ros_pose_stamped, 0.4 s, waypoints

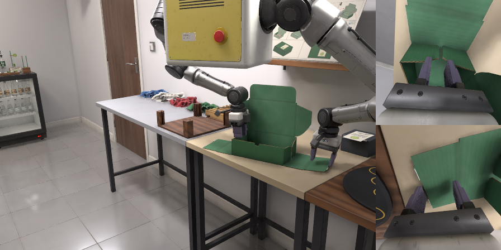R 334 -265 29, 0 10 -99, -2 99 10, 60. L 324 89 77, -1 -8 -100, 100 0 -1, 30. Base. Camera -901 -558 540, 76 58 -29, 60 -80 -4
right_pose: {position: {x: 0.3343, y: -0.2652, z: 0.0293}, orientation: {x: -0.011, y: 0.999, z: 0.052, w: 0.000}}
right_gripper: {position: 0.0597}
left_pose: {position: {x: 0.3237, y: 0.0885, z: 0.0775}, orientation: {x: 0.707, y: 0.706, z: -0.033, w: 0.025}}
left_gripper: {position: 0.0302}
base: {forward: 0.0000, left: 0.0000, turn_left: 0.000}

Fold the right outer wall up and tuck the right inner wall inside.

right_pose: {position: {x: 0.3337, y: -0.2629, z: 0.0191}, orientation: {x: -0.010, y: 0.995, z: 0.097, w: -0.003}}
left_pose: {position: {x: 0.3245, y: 0.0901, z: 0.0642}, orientation: {x: 0.706, y: 0.707, z: -0.029, w: 0.030}}
left_gripper: {position: 0.0312}
base: {forward: 0.0001, left: -0.0001, turn_left: 0.000}
